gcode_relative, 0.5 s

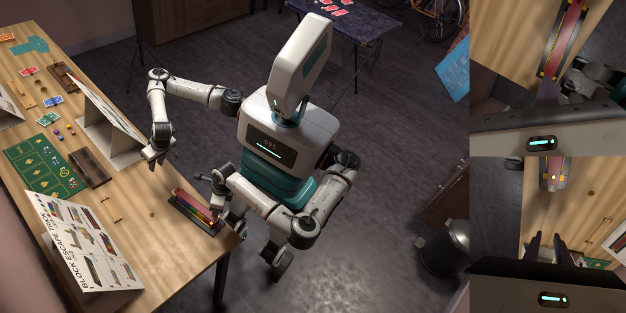R 351 -379 134, -2 -27 -96, 100 -6 0, 32. L 356 -60 109, 4 -6 -100, -87 -49 -1, 0. Base. Camera 872 314 1192, -55 -34 -76, -61 79 8

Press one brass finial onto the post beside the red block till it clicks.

T2 G91 G1 X-0.2 Y0.2 Z-5.1
